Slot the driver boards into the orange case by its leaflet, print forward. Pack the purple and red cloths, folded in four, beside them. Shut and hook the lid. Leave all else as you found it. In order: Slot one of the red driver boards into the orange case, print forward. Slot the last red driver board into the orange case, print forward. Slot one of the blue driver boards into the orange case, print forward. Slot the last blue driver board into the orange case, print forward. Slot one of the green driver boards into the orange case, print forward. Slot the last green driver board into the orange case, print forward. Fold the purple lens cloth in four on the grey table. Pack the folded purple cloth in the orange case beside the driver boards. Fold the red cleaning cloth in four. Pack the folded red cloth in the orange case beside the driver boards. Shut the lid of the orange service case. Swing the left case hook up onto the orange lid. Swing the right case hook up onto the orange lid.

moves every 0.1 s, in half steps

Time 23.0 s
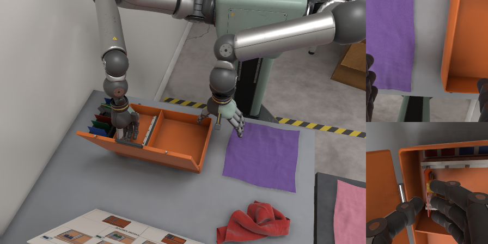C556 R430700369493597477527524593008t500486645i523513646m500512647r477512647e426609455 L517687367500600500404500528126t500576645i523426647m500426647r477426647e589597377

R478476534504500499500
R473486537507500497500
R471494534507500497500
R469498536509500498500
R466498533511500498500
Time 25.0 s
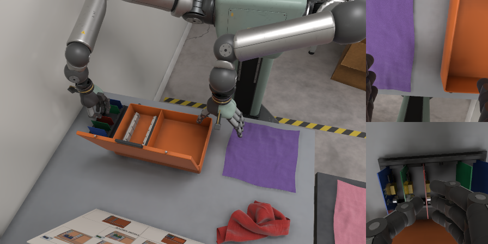C556 R397703400500600500527500596008t500486645i523513646m500512647r477512647e424608467 L517687367500600500404500528126t500576645i523426647m500426647r477426647e589597377

hold
hold
R504500499
R504504499
R504510501
R502514500
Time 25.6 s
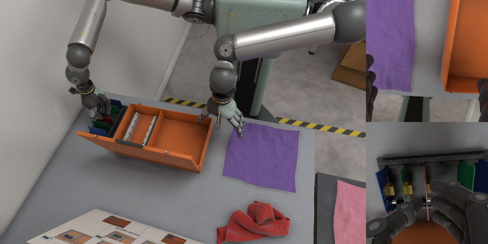C556 R398704400500600500527500596008t500486645i523513646m500512647r477512647e423608466 L517687367500600500404500528126t500576645i523426647m500426647r477426647e589597377

R501516502
R501514502
R504510501
R504506501
hold
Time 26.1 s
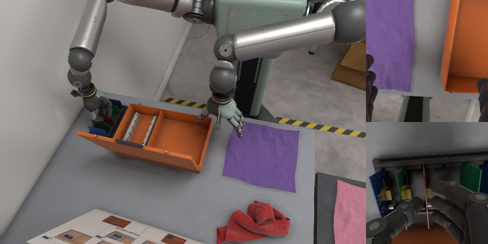C556 R398708400500600500527500596008t500486645i523513646m500512647r477512647e423610466 L517687367500600500404500528126t500576645i523426647m500426647r477426647e589597377

R501500502
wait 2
Rt500503499i500499500m500498500r500498500
Rt500506499i500496500m500495500r500495500
Rt500506500
Rt500505500i500496500m500495500r500495500
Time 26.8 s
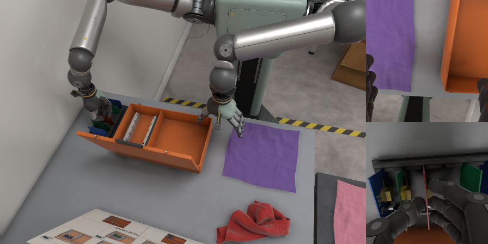C556 R398708400500600500527500596001t500490645i523510646m500509647r477509647e423610466 L517687367500600500404500528126t500576645i523426647m500426647r477426647e589597377

Rt500504500i500495500m500495500r500495500
Rt500499500m500499500r500499500
Rt500502499i500500499m500499499r500499499
Rt500506497i500500499m500497498r500497498
Rt500510496i500499499m500496498r500496498
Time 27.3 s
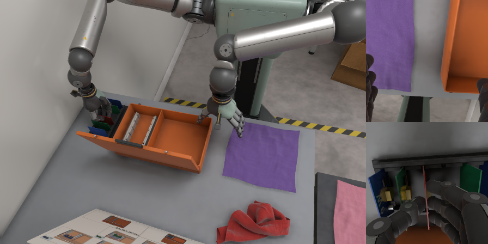C556 R398708400500600500527500596000t500491645i523508646m500507647r477507647e423610466 L517687367500600500404500528126t500576645i523426647m500426647r477426647e589597377

Rt500510496i500497499m500495498r500495498
Ri500496499
hold
R504494501
R504490501
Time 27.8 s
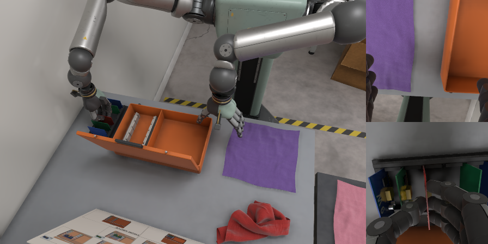C556 R398708400500600500527500596000t500492645i523508646m500507647r477507647e423610466 L517687367500600500404500528126t500576645i523426647m500426647r477426647e589597377

R502482500
R501478502
R501470502
R502464500
R504456501
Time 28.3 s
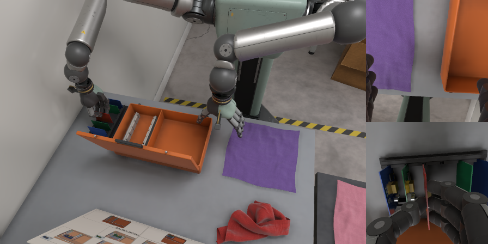C556 R398701400500600500527500596000t500492645i523508647m500507647r477507647e424607467 L517687367500600500404500528126t500576645i523426647m500426647r477426647e589597377

R506450501
R507444497
R509444496e522464487
R512456494e520468486
R514472491
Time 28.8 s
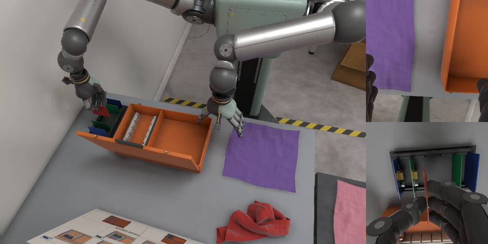C556 R400688398500600500527500596000t500492645i523508647m500507647r477507647e428599466 L517687367500600500404500528126t500576645i523426647m500426647r477426647e589597377

R523488483
R529494474
R536494469
R543494465
R545496463
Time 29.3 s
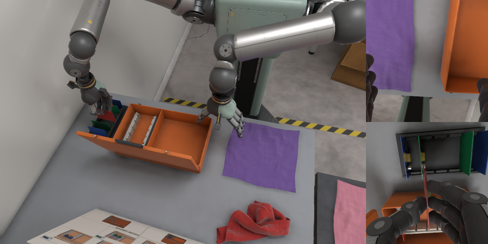C556 R408687390499600500527500596000t500492645i523508647m500507647r477507647e430597461 L517687367500600500404500528126t500576645i523426647m500426647r477426647e589597377

R547498466
R546498470
R546498472e504508474
R548498470499500498500
R550502471
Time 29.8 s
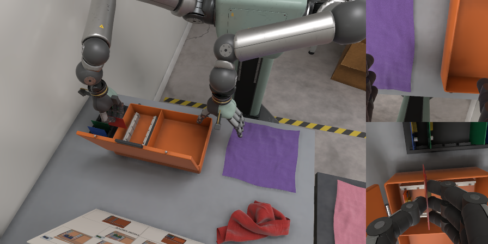C556 R420687382500600500527500596000t500492645i523508647m500507647r477507647e433597455 L517687367500600500404500528126t500576645i523426647m500426647r477426647e589597377

R550502472
R549504474
R542504479
R537506482498498500500
R525512489
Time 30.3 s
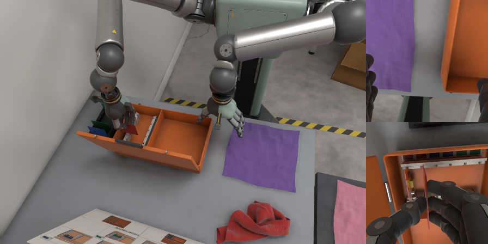C556 R431689376500600500527500596000t500492645i523508647m500507647r477507647e435597449 L517687367500600500404500528126t500576645i523426647m500426647r477426647e589597377

R518516494
R513524497i500495497
R511532498
R506530499
R504526499
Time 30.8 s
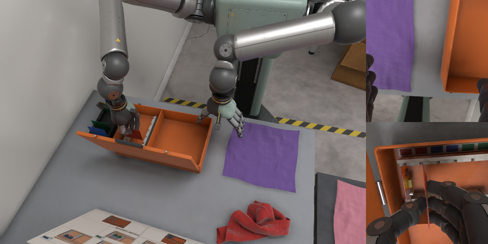C556 R433697374500600500527500596000t500492645i523507646m500507647r477507647e435599446 L517687367500600500404500528126t500576645i523426647m500426647r477426647e589597377

R504518501
R503508503
R501502502
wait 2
Ri500496498
hold
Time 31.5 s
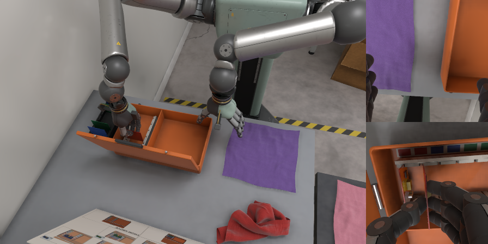C556 R433699374500600500527500596000t500492645i523508646m500507647r477507647e434601446 L517687367500600500404500528126t500576645i523426647m500426647r477426647e589597377

R502498499
R503498497
R503500497
R502502499
R502504500
